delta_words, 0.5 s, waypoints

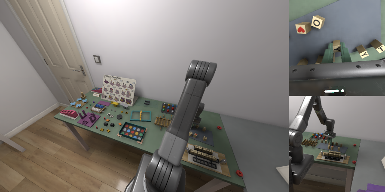R 390 711 511, 0 100 0, -78 0 62, 17. Base. Camera 751, 0 60 80, 100 0 0

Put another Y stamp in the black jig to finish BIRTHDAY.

R right 6 up 66 near 19 cw 2 close 17 B500500500
